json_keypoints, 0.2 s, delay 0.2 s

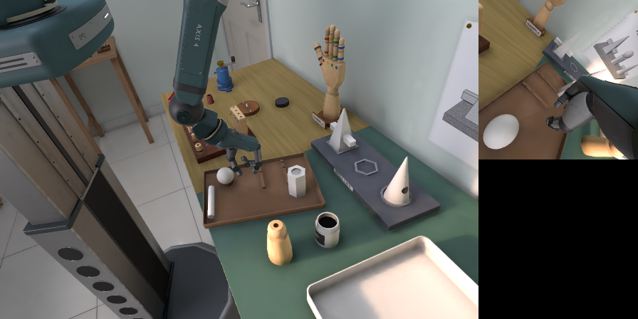R 388 -5 80, -5 -9 -99, 100 7 -6, 12, tips 15 27 124, 15 66 125, 7 43 74. Camera 434 -569 602, -8 76 -65, 98 -4 -17
{"arm": {"points": [394.2, 5.2, 199.8, 371.8, -6.2, 81.4, 403.8, -3.9, 79.5], "thumb": [14.8, 27.3, 124.3], "index": [15.1, 65.8, 125.3], "middle": [6.7, 43.2, 73.6]}}

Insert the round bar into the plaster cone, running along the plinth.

{"arm": {"points": [297.8, -13.9, 189.3, 270.2, -19.5, 71.5, 302.4, -21.2, 68.5], "thumb": [14.6, 27.4, 124.3], "index": [14.9, 65.7, 125.0], "middle": [6.6, 43.3, 73.1]}}
